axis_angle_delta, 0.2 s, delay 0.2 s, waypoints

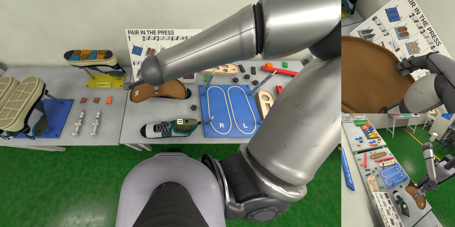R 418 61 1060, 3 1 -100, 99 10 3, 77, tips 11 -4 105, 19 86 105, 5 85 106, -9 33 56. Base. Head 0 66. Camera 110 0 1443, 41 0 -91, 0 -100 0

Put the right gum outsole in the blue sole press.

position: -1.0 -5.0 8.0; rotation: -0.02 0.00 1.00 17.1; gripper: 8.1; thumb: 0.2 -2.7 -1.4; index: 0.1 -0.2 0.1; middle: 0.0 2.6 -0.8; ring: 0.0 0.0 0.0
base: 0.0 0.0 0.0
head: 1.0 -0.6
